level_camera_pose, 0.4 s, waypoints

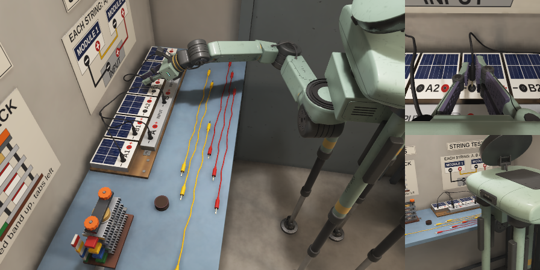R -215 716 950, -81 57 15, 18 0 98, 11. Camera 806, 0 74 68, 100 1 0
R446679487419557515518500598011

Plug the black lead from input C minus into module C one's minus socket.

R447682487419557515518500598008
